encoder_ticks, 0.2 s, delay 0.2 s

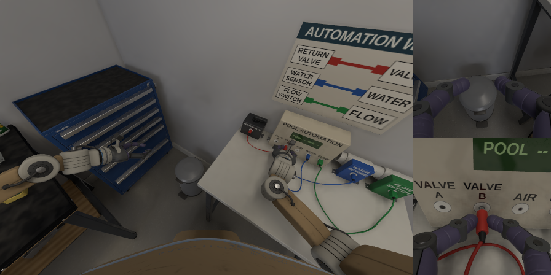R joints 9 11 -32 92 66 -40 92, 492 -379 55, 73 -53 -44, -58 -81 0, 8, tips 0 -12 145, 0 12 146. L joints 23 63 -43 105 -25 -6 149, 468 279 90, 63 -53 -56, -64 -76 0, 28, tips 0 22 146, 0 -22 147. Torso joints 584. Base. Head 0 49. Camera 94 2 591, 66 0 -75, 0 -100 0
2152,2168,1681,3096,2801,1594,3096,8,0,-12,145,0,12,146,2305,2759,1562,3239,1764,1978,3744,28,0,22,146,0,-22,147,584,0,0,2048,2048,2602

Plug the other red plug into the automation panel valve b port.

2165,2172,1694,3074,2773,1590,3117,0,0,5,137,0,-14,132,2308,2757,1562,3237,1761,1977,3744,28,0,23,146,0,-22,146,584,0,0,2048,2048,2602
